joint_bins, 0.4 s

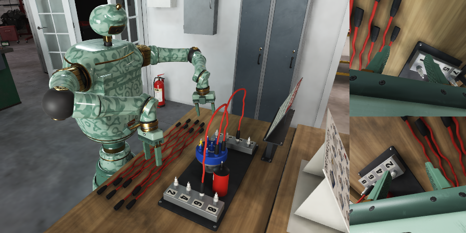R joints 108 46 -114 120 105 -93 36, 443 -229 145, 17 -15 -97, -90 38 -21, 70. L joints 90 54 -94 116 105 -101 18, 453 253 127, 12 8 -99, 97 22 14, 70. Torso joints 339. Base. Camera 897 -833 709, -45 77 -46, 87 50 -2

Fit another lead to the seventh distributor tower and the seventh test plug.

118 124 106 113 130 101 97 162 130 96 99 117 134 89 150 162 128 128 128 128
